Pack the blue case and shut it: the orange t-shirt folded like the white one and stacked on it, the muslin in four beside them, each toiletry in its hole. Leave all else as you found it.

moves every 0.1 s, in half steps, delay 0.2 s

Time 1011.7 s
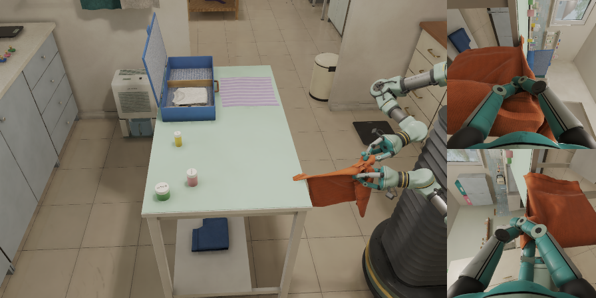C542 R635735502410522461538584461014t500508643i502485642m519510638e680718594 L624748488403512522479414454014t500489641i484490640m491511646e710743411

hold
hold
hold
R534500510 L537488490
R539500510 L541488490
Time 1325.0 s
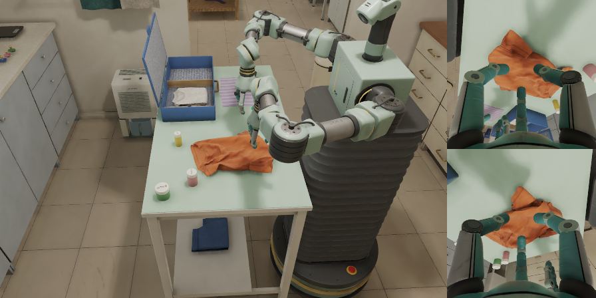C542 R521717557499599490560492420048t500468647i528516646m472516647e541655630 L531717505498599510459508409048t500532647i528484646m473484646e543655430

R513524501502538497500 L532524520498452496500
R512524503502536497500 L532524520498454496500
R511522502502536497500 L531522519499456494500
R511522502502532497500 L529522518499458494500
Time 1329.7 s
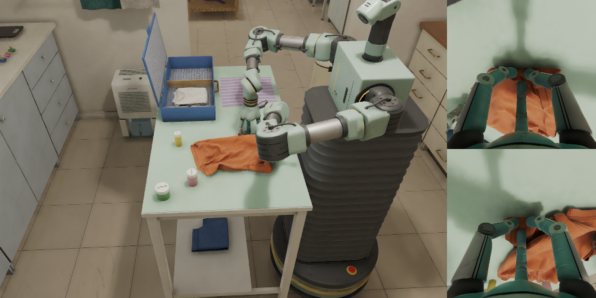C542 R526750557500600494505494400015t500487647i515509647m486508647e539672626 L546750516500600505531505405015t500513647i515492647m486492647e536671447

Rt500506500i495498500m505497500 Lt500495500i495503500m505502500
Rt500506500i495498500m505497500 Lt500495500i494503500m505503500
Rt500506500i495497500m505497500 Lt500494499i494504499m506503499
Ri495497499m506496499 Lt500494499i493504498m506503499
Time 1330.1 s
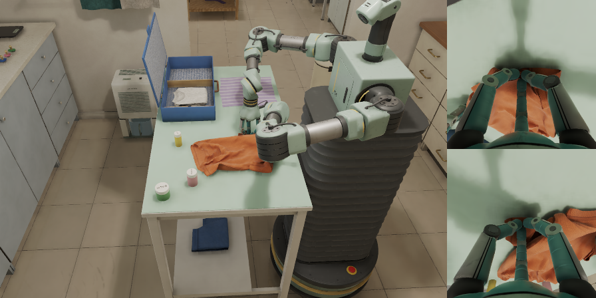C542 R526750557500600494505494400003t500493647i510506647m491505647e539672626 L546750516500600505531505405005t500508647i510494648m490495647e536671447

Ri494496499m507495498 Li492505498m507504498
Rt500505498i493495499m507495498 Lm504502498
Lt500494497i491505495m509505495
Rt500508496i493495495m508495495 Lt500490495i487507491m514507492
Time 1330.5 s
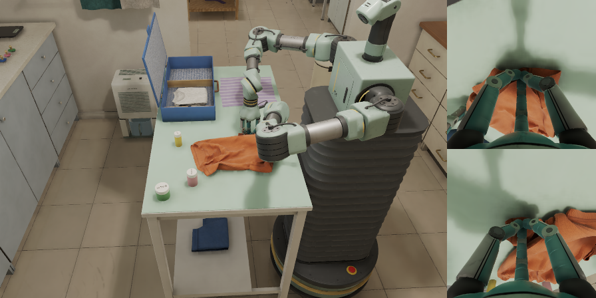C542 R526750557500600494505494400000t500495649i508505648m493505649e539672626 L546750516500600505531505405000t500504648i508496649m492495649e536671447

Rt500511494i489493492m513492492 Lt500489494i485508490m515508491
Rt500514492i486491490m516490489
R501500498t500513493m515490490
L503500499
hold
R503498499
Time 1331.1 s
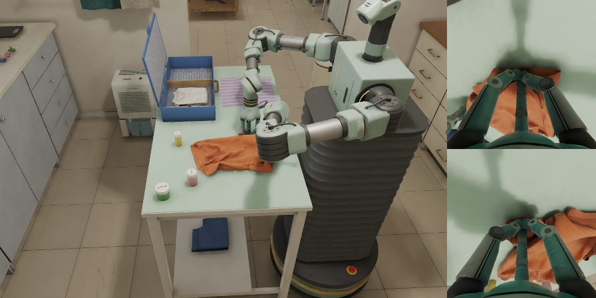C542 R526750557500600494505494400000t500496649i507504648m495505649e539672626 L546750516500600505531505405000t500503647i507496649m492496648e536671447

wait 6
R503492502 L501492498
R505484508 L499486497
R507474511 L497476498
R508466514 L495468497
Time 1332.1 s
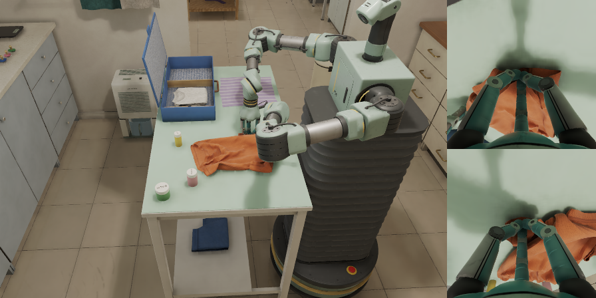C542 R526750557500600494505494400000t500496649i507505648m495505649e539673626 L546750516500600505531505405000t500503647i507496649m492496648e536671447

R508462517 L495462497
R510460518 L496460495
R507460519 L494460494
R508460517t500500498i497498498m502497498 L496462495
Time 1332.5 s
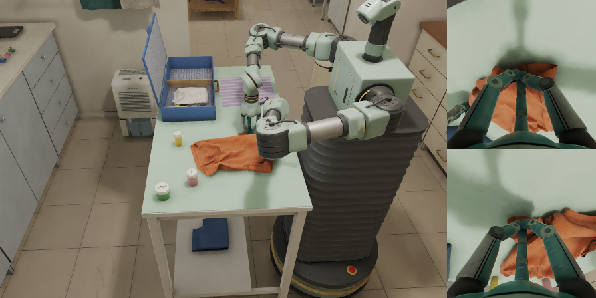C542 R526746559500600494505494400000t500496649i507504648m495505649e540669629 L545746515500600505531505405000t500503647i507495649m493495648e536667446

R508466514 L495466497
R507472511 L497472498
R505482508t500504498i495497498m504497497 L499480497
Rt500505498i494496497m506496496
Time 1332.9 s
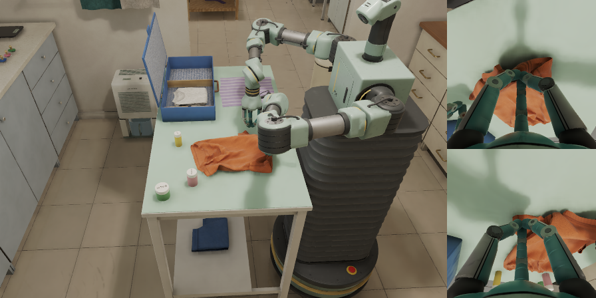C542 R527740562500600494505494400000t500493648i507504648m494504649e542665632 L544740515500600505531505405000t500503647i507495649m493495648e536662445

hold
Ri494497497
Rm505497497
hold
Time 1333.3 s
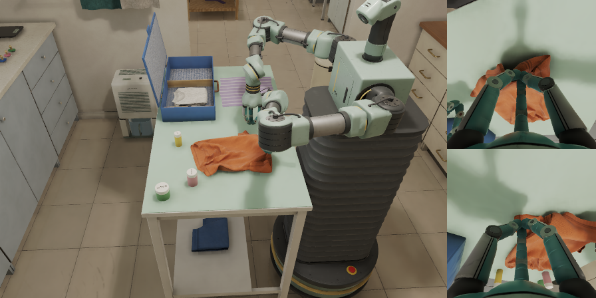C542 R528738563500600494505494400000t500493648i507504648m494504648e543663633 L543738515500600505531505405000t500503647i507495649m493495648e537660445

hold
hold
hold
hold
hold
hold
Rt500504498
hold
hold
hold
hold
hold
hold
Ri495498497
Rm505497497
hold
Ri494497497
Rt500504498m506497497
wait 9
Rt500503498
hold
Rt500504497
Ri493497496m506496496
hold
R501496498500496500500t500498499i499500498m501500498
R499496497500490500500t500484501i513508500m487508500
R496498495502482501500t500476500i523514500m477514500
R494498494502476501500t500474500i523514500m477514500
R494500494502472501500t500484499m484509499
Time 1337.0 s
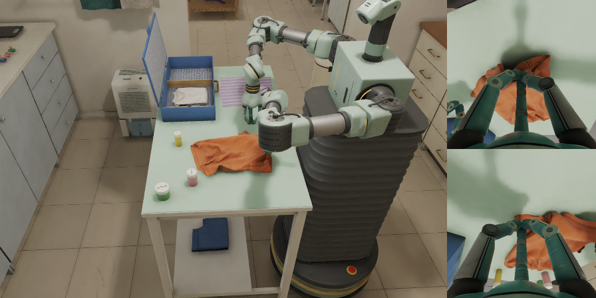C542 R527738563500600494507494400005t500489647i509505647m492506647e543663633 L543738515500600505531505405000t500503647i507495649m493495648e537660445

R493500493502470501500m493504499
R493500493501466503500i503501500m497501500
R493502493501462503500i501500500m499500500
R493502493501460503500t500501500i500499500m500499500
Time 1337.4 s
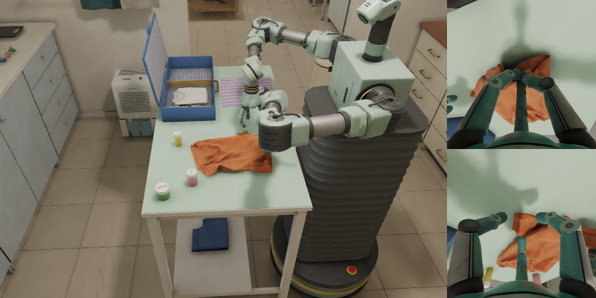C542 R526738562500600495522495402056t500464647i531519647m469519647e542664632 L543738515500600505531505405000t500503647i507495649m493495648e537660445

R493504493501458503500
R493506493501456503500
R494508494501454503500
R496508495501452503500
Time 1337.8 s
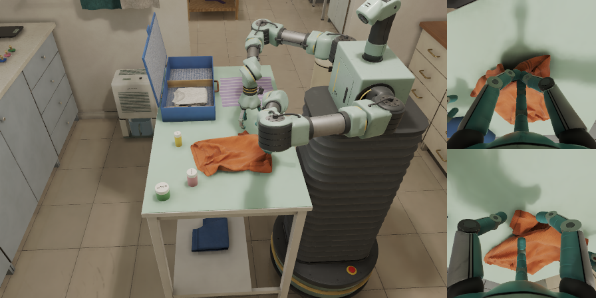C542 R525739561500600496542496409057t500464647i532518647m469518647e541666631 L543738515500600505531505405000t500503647i507495649m493495648e537660445

R499510494502452501500
R499510494502460501500
R500512496502470501500
R500514496
